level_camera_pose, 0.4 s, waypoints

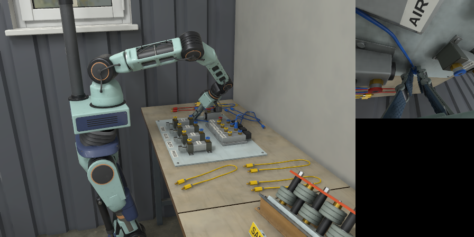R 72 573 1655, -51 76 41, -63 0 -78, 12. Base. Camera 1454, -1 33 94, 100 3 0
R518643664449576541437500422012 B500500500

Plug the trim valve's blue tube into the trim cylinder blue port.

R516625660481596519428499430000
